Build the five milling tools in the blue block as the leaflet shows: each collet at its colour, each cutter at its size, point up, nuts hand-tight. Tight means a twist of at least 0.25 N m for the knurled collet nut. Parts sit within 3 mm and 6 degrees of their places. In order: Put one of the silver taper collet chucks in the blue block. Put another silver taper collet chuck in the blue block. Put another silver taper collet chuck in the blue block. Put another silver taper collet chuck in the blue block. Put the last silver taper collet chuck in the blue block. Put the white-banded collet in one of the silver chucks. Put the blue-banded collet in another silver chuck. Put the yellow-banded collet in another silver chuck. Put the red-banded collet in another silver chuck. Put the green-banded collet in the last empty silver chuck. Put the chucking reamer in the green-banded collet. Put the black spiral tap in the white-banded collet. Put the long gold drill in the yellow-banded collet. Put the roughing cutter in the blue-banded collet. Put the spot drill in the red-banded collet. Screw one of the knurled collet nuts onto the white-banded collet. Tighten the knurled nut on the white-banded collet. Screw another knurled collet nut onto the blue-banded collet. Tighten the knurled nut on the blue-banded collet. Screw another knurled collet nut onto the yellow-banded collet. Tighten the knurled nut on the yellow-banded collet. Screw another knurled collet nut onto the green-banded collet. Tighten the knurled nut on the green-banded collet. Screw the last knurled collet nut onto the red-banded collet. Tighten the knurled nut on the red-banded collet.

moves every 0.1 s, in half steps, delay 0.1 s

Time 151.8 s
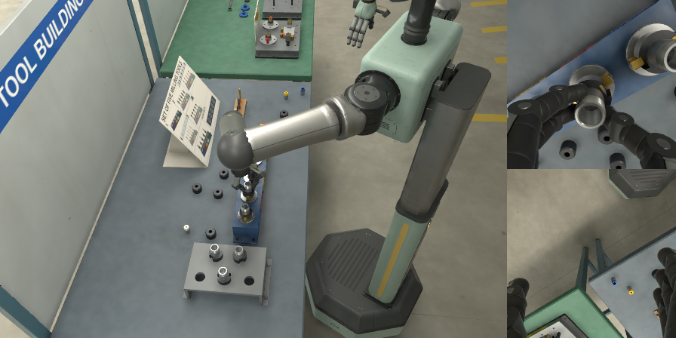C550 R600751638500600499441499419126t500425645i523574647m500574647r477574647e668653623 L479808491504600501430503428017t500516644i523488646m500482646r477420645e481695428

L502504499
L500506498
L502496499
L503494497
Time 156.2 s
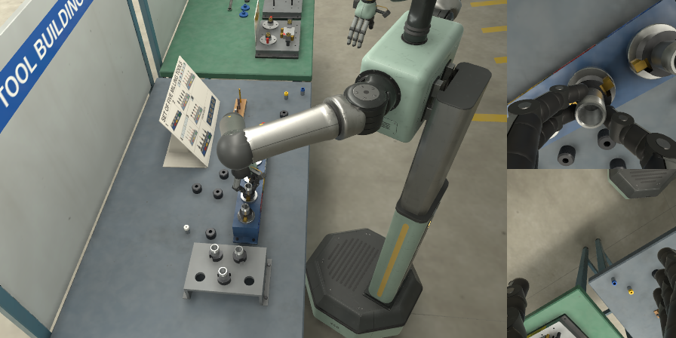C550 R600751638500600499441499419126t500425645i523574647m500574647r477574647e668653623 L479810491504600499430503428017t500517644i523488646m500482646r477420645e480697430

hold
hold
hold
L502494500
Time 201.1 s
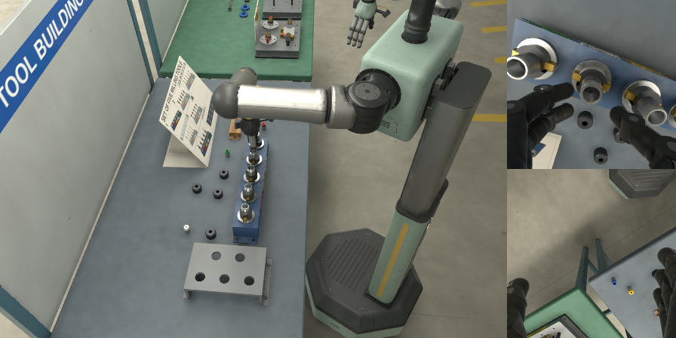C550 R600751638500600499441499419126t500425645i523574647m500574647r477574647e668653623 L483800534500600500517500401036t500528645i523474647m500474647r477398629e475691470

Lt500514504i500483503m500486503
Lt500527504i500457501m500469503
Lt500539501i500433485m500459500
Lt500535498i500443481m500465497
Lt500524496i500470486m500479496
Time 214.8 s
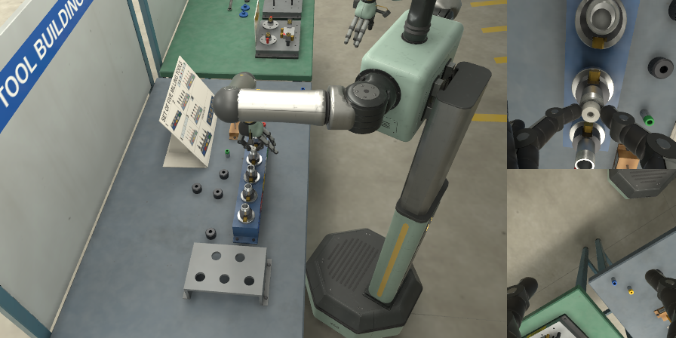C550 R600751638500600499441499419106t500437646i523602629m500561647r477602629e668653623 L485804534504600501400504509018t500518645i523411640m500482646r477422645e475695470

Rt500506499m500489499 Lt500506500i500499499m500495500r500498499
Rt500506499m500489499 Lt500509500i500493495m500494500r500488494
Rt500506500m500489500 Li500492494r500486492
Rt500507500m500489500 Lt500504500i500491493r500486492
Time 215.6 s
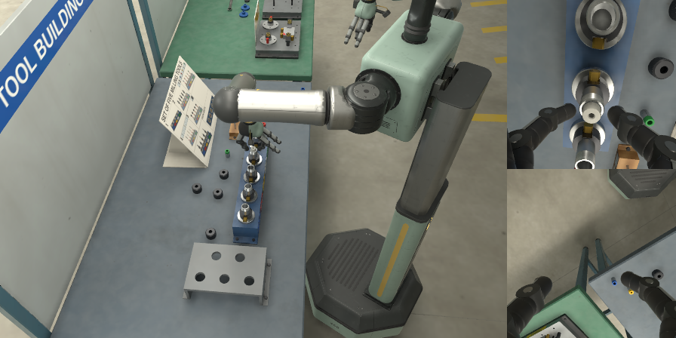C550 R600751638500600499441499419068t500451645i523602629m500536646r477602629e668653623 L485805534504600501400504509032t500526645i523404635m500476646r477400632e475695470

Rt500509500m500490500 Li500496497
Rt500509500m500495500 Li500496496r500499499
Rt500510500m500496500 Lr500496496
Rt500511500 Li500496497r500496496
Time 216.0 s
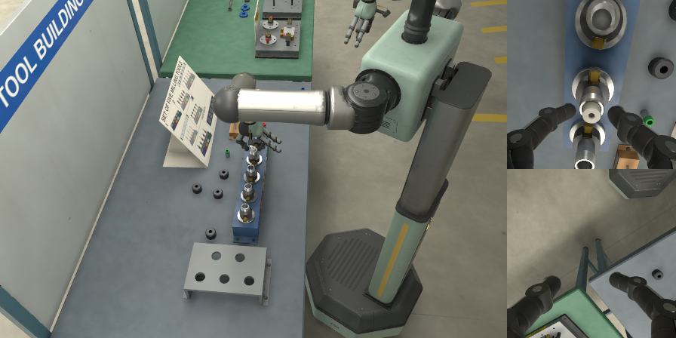C550 R600751638500600499441499419048t500460645i523602629m500526646r477602629e668653623 L485805534504600501400504509032t500526645i523401632m500476646r477401632e475695470

Rt500512500 Li500498498
Rt500503499m500494499 Li500496496r500498498
Rt500513497i500496503m500479493r500496503 Li500498498
Rt500502500i500501500m500501500r500501500
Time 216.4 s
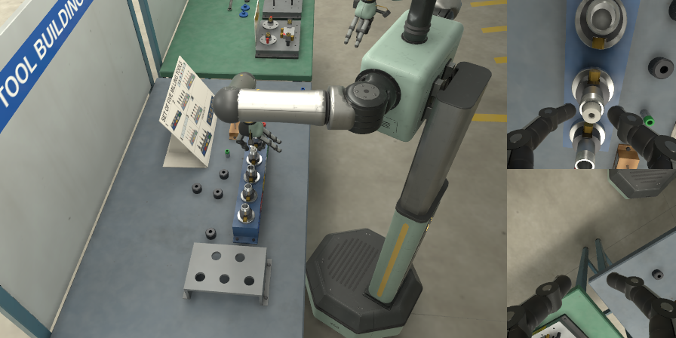C550 R600751638500600499441499419034t500470645i523602629m500522646r477602629e668653623 L485805534504600501400504509032t500526645i523398630m500476646r477401632e475695470

Rt500503500i500501500m500501500r500501500
Rt500500501m500511503
L501486496
L499464494
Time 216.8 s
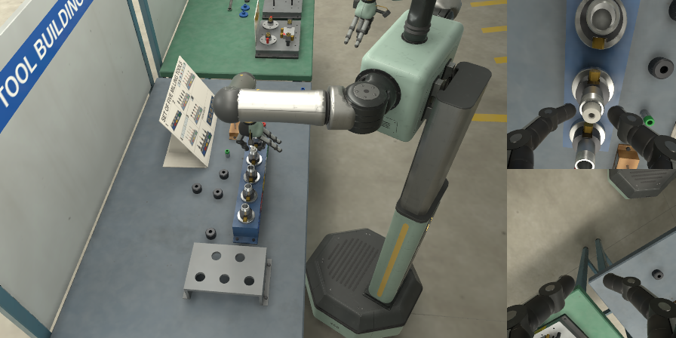C550 R600751638500600499441499419029t500474644i523602630m500521646r477602630e668653623 L485804534504600501400504509032t500526645i523397629m500476646r477401632e475695470

Ri500501499m500502501r500501499 L495446480r500497498e499462479
Ri500502498r500502498 L486436457500500502500
L478432439r500496496
L474438430r500498498
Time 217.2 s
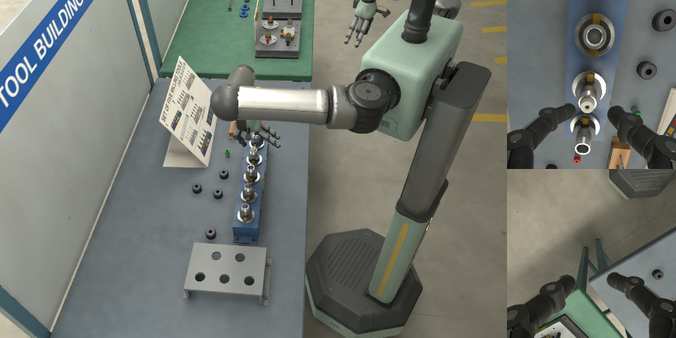C550 R600751638500600499441499419032t500474645i523601631m500524647r477601631e668653623 L483792529503600501400502509032t500526645i523397629m500476646r477399631e475688464

L471440425500500502500
L471440425
L470440427498500501500
L470440427e519472429
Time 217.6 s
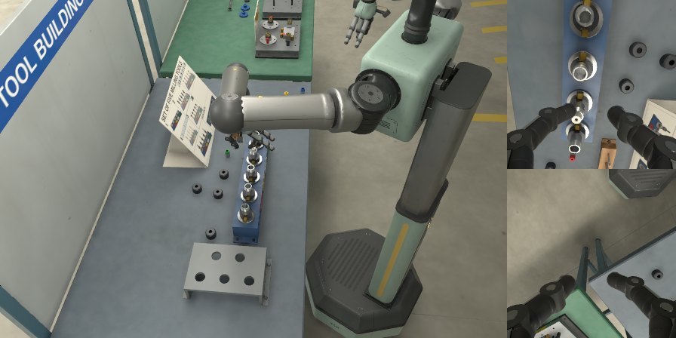C550 R600751638500600499441499419032t500474645i523601631m500524647r477601631e667653623 L476778511501600501400501509032t500526645i523397629m500476646r477398629e478680442

L472442427498500501500e524462434
L474442428e526470436
L478450437500500502500e523484446
L483462453e520486462
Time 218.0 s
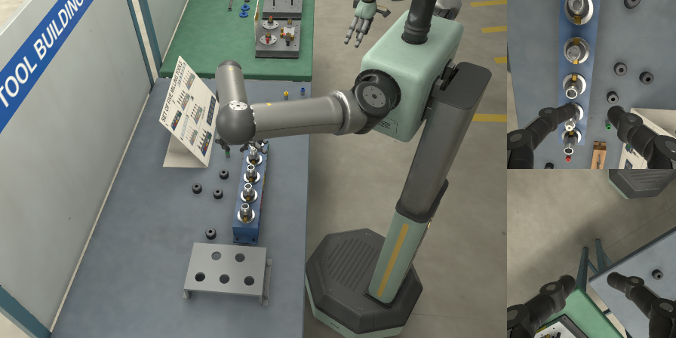C550 R600751638500600499441499419032t500474645i523601631m500524647r477601631e667653623 L470766496500600501400500509032t500526645i523397629m500476646r477398629e483675427

L489478470e511490480
L495490486e503496495
Le499496506
L502498500
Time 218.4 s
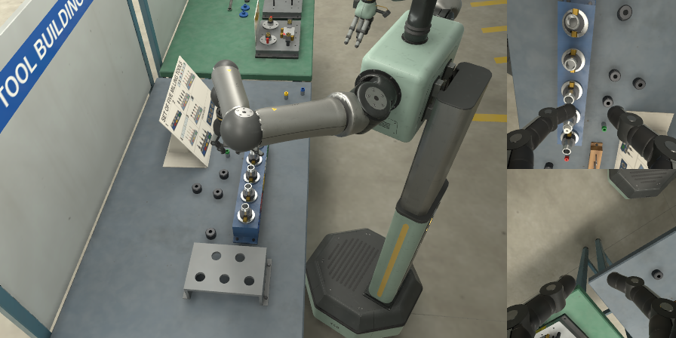C550 R600751638500600499441499419032t500474645i523601631m500524647r477601631e667653623 L468763493500600501400500509032t500526645i523397629m500476646r477398629e485673424

hold
hold
hold
R505496495
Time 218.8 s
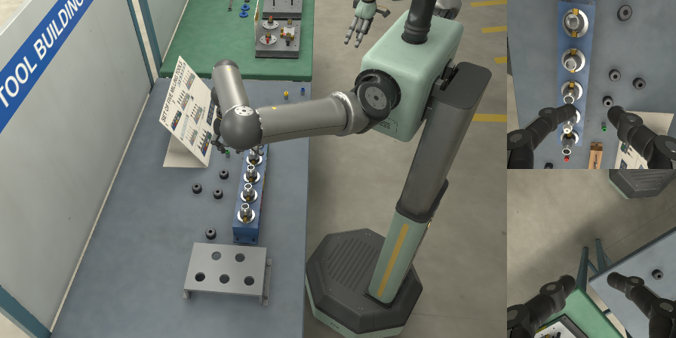C550 R600751638500600499441499419032t500474645i523601631m500524647r477601631e667653623 L468763493500600500400500509032t500526645i523397629m500476646r477398629e485673424

hold
R503498497
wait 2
L502498499
hold
R504500501500500502500
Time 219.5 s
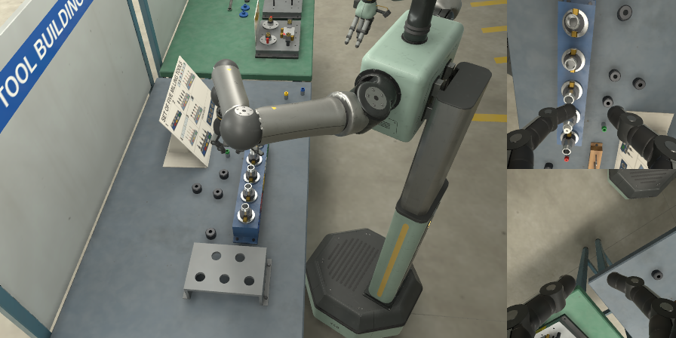C550 R600751637500600499441499419032t500474645i523601631m500524647r477601631e668653623 L468763493500600500400500509032t500526645i523397629m500476646r477398629e485673424

R505502503499502504500
R507504506497504503500
R509506506497504505500
R508508508494504507500
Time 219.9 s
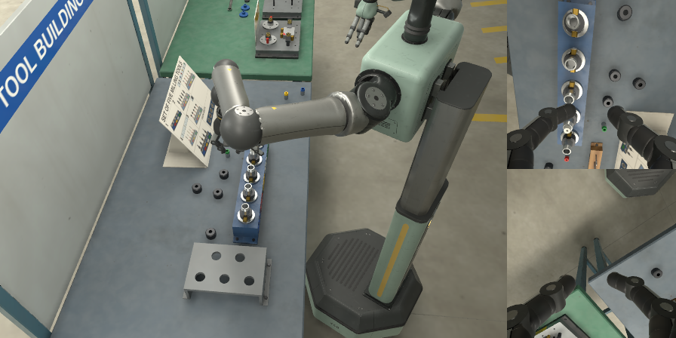C550 R601752638498600497440497420032t500474645i523601631m500524647r477601631e670654623 L468763493500600500400500509032t500526645i523397629m500476646r477398629e485673424

R508510510494506509500
R508514510494506509500
R508518510491504510500 L502500499
R504524507491504512500e524544504
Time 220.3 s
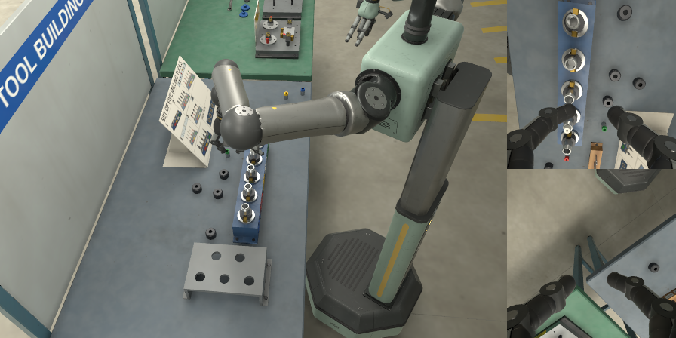C550 R602755641491599492437489423032t500474645i523601631m500524647r477601631e675660623 L468763493500600500400500509032t500526645i523397629m500476646r477398629e485673424

R501528506490504514500e523556506
R497532503488504514500e519560509
R491536502488502514500e512562511
R486540499487498513500e507568514
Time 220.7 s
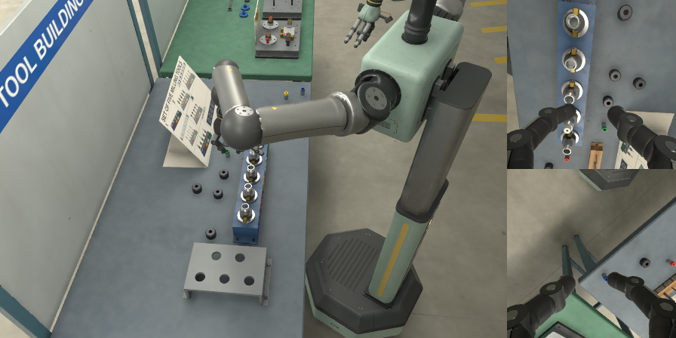C550 R601761642481597484437476426032t500474645i523601631m500524647r477601631e680671624 L469763493500600500400500509032t500526645i523397629m500476646r477398629e485673424

R477544492486496515500e501572515
R468546488486494515500e496572517
R461546484488492516500e483572519
R453548480488488514500
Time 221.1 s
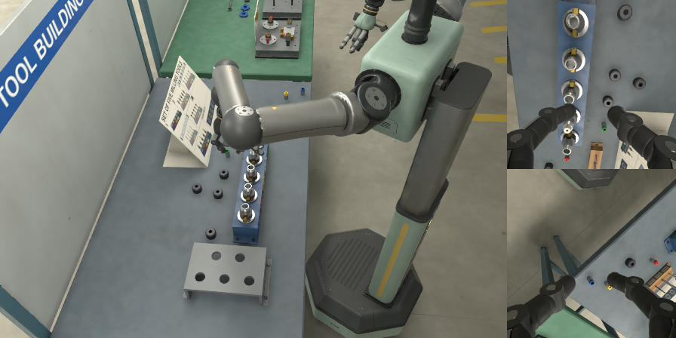C550 R594771640472592473443461428032t500474645i523601631m500524647r477601631e680685627 L469763493500600500400500509032t500526645i523397629m500476646r477398629e485673424

R446546477488486514500
R440544475491484512500e455560526
R435540472493480513500e444552528
R428534472495476511500e434542527
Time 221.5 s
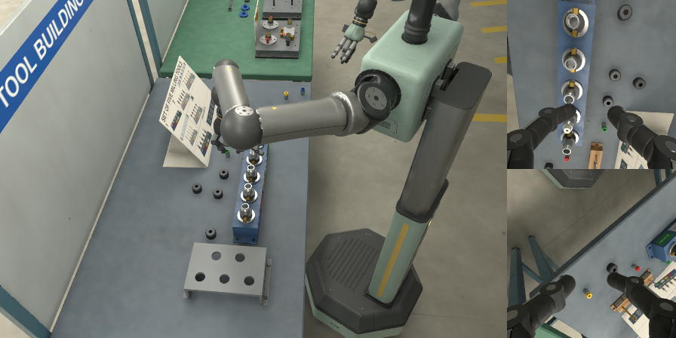C550 R582781635467586462456450425032t500474645i523601631m500524647r477601631e673699631 L469763493500600500400500509032t500526645i523397629m500476646r477398629e485673424

R429534470498474510500e427532528
R430526473502474509500e426524525
R434522476505474505500e423516522
R439516481507472504500e416502523
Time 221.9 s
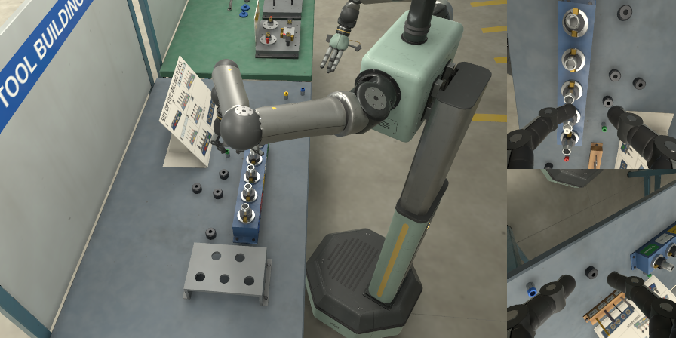C550 R565789629471584454477447418032t500474645i523601631m500524647r477601631e654707638 L468763493500600500400500509032t500526645i523397629m500476646r477398629e485673424

R443510488510472502500e415490521
R448506496512472501500e416482517
R452502503515472499500e420478509
R456498510519472498500e420472507
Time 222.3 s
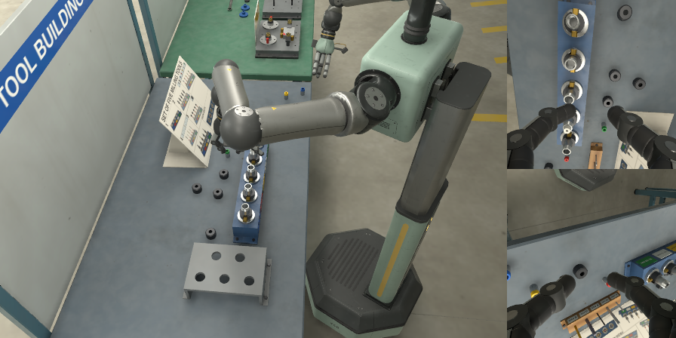C550 R553790628480587456497454411032t500474645i523601631m500524647r477601631e637704641 L468763493500600500400500509032t500526645i523397629m500476646r477398629e485673424

R461498517521474497500e423464502
R467496527524474495500e424460498
R471490534526476496500e431456498
R476484541526478496500e436450493
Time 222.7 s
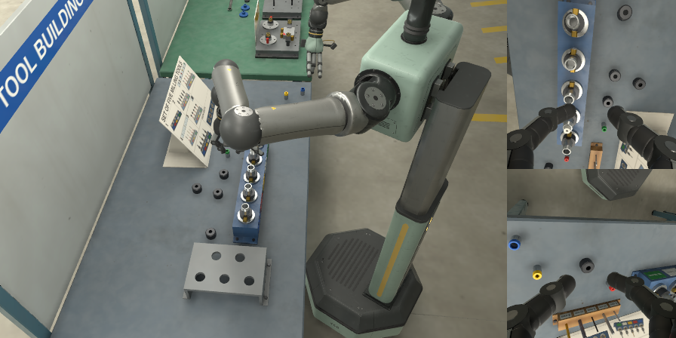C550 R546790634488593466512468406032t500474645i523601631m500524647r477601631e625698642 L468763493500600500400500509032t500526645i523397629m500476646r477398629e485673424

R479478544526480494500e440454492
R483474545526482494500e447456489
R487472544524484495500e454458487
R489470545521486497500e460460486
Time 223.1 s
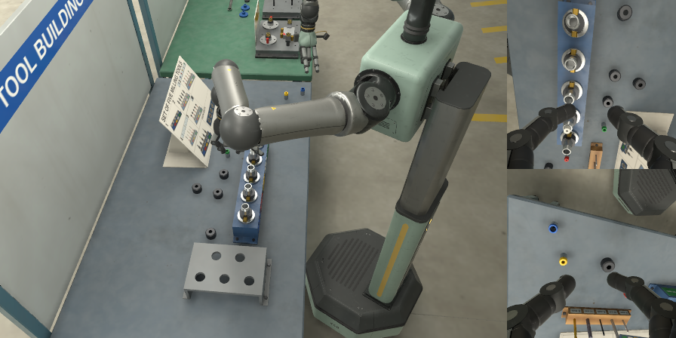C550 R542786644496599483525485404032t500474645i523601631m500524647r477601631e614688640 L468763493500600500400500509032t500526645i523397629m500476646r477398629e485673423

R492472541517490496500e468470488
R494474534515492496500e470474489
R495478528513494497500e474478490
R497482520511494498500e481484491
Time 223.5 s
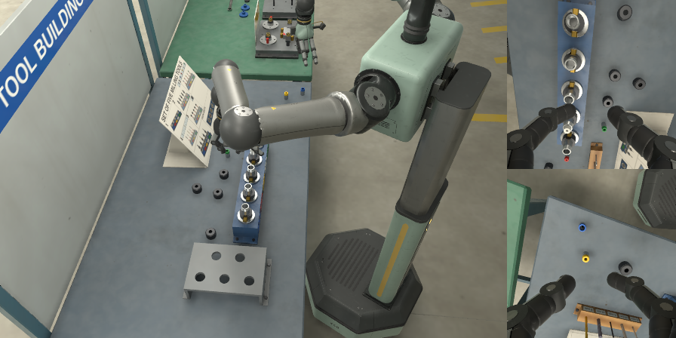C550 R540780653499600496532496405032t500474645i523601631m500524647r477601631e608680638 L468763493500600500400500509032t500526645i523397629m500476646r477398629e485673423

R501488513e485488492
R501492504e489494495
R502496500502500500500e490500498
Re494502499
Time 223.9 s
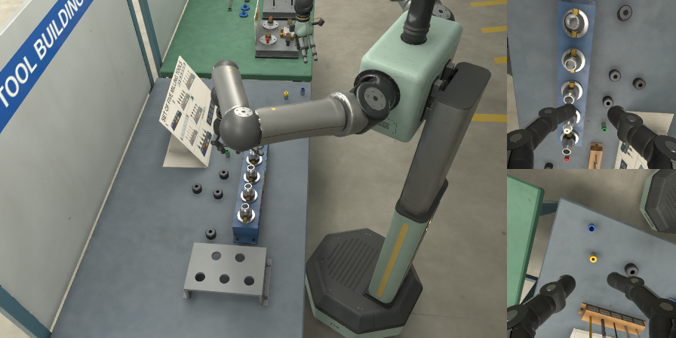C550 R539778656500600499534499406032t500474645i523601631m500524647r477601631e606677636 L468763493500600500400500509032t500526645i523397629m500476646r477398629e485673423

hold
hold
hold
R502524499
R504552499e485544503
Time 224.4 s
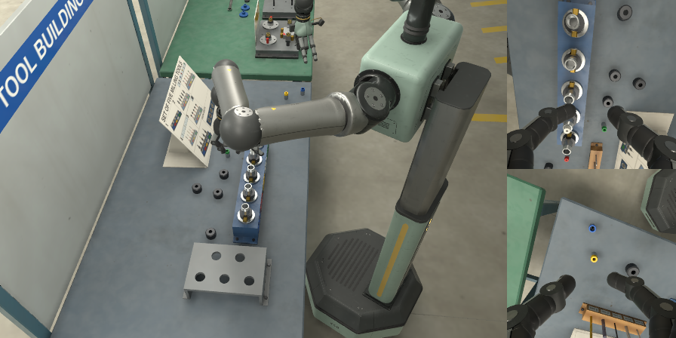C550 R539778656500600500534500406032t500474645i523601631m500524647r477601631e606677636 L468763493500600500400500509032t500526645i523397629m500476646r477398629e485673423

R504578501e485562504
R504594501
R504602501
R504602499502500499500
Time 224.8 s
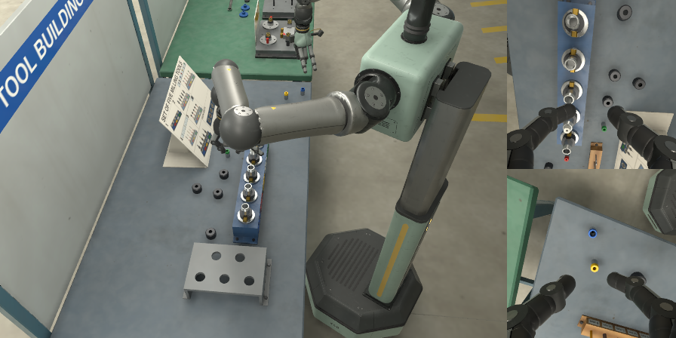C550 R539794656500600500534500406032t500474645i523601631m500524647r477601631e603687637 L468763493500600501400500509032t500526645i523397629m500476646r477398629e485673424

R502600499
R502596499
R504578499
R504554499
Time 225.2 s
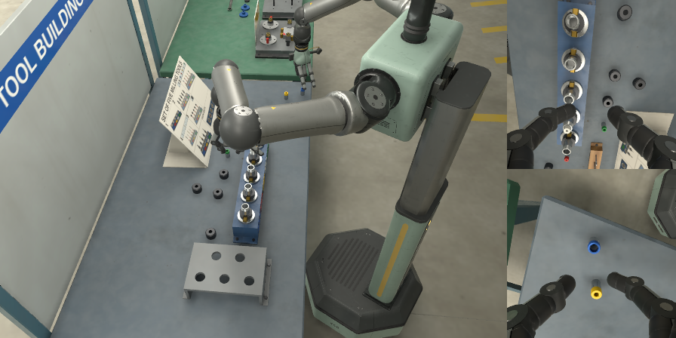C550 R539816656501600500534500406032t500474645i523601631m500524647r477601631e597701635 L468763493500600500400500509032t500526645i523397629m500476646r477398629e485673423

R502528499
hold
hold
hold
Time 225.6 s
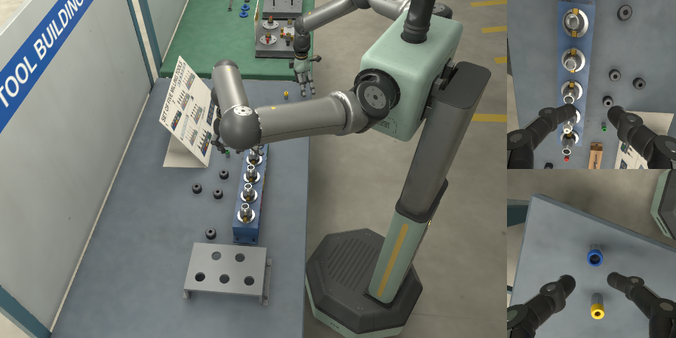C550 R539824656501600500534500406032t500474645i523601631m500524647r477601631e596706633 L468763493500600500400500509032t500526645i523397629m500476646r477398629e485673423

hold
hold
R502498500
hold
R504498501
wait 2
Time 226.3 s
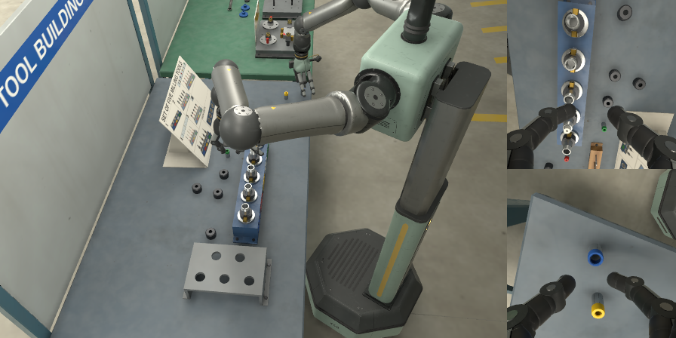C550 R539823656500600500534500406032t500474645i523601631m500524647r477601631e596706633 L468763493500600500400500509032t500526645i523397629m500476646r477398629e485673423

hold
R513516497
R524532495498502501500
R521536497
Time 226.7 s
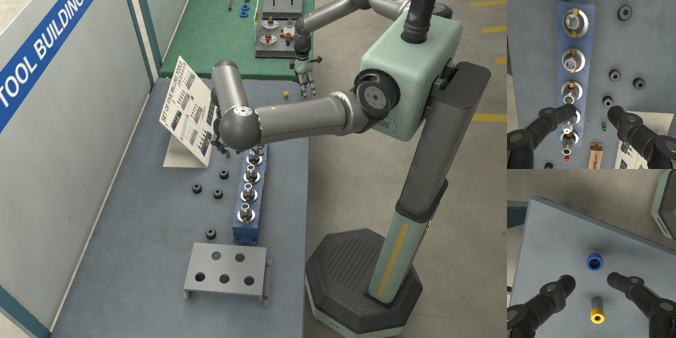C550 R541826656501600500534500406032t500474645i523601631m500524647r477601631e596707633 L468763493500600500400500509032t500526645i523397629m500476646r477398629e485673423

R510530500
R502520499e492524492
Re497514495
hold
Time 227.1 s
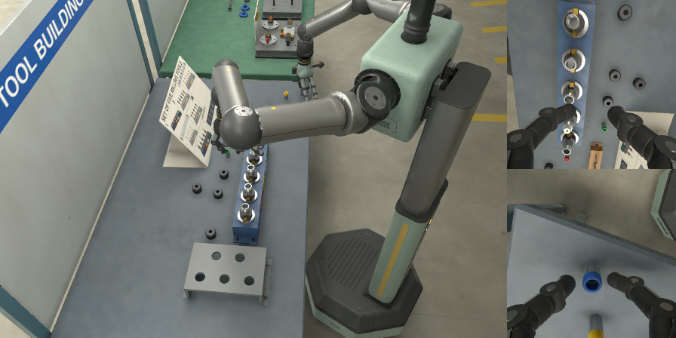C550 R542832656500600499533499406032t500474645i523601631m500524647r477601631e597712632 L468763493500600500400500509032t500526645i523397629m500476646r477398629e485673423

hold
Rt500501500i500502498m500498500r500502498
Rt500505500m500495500
Rm500495500
Rm500495500
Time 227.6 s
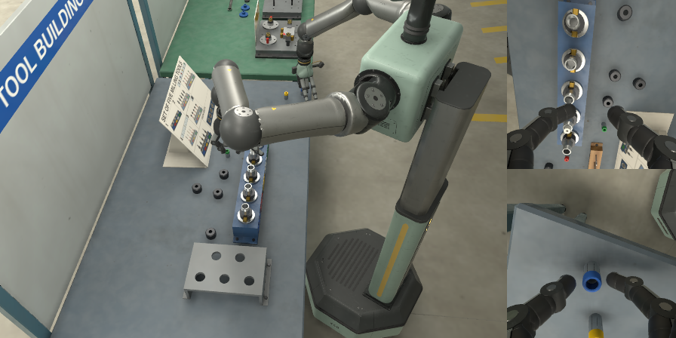C550 R542832656500600499534499406029t500475645i523600631m500522647r477600631e597712633 L468763493500600500400500509032t500526645i523397629m500476646r477398629e485673423

R502498499t500504500m500494500
Rt500504500m500495500
Rt500504500m500494500
Rt500504500m500494499
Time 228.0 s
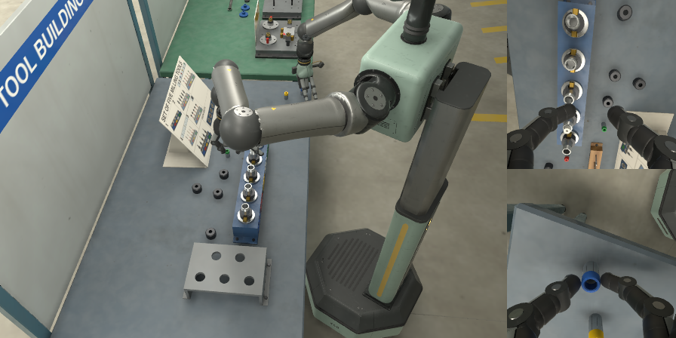C550 R542832656500600499534499406018t500480645i523600632m500516647r477600632e597712633 L468763493500600500400500509032t500526645i523397629m500476646r477398629e485673423

Rt500502499i500502498m500495498r500502498
Rt500505498i500499500m500490496r500499500
R502494499t500507497i500496504m500488495r500496504
R502476492502498500500i500494505r500494505
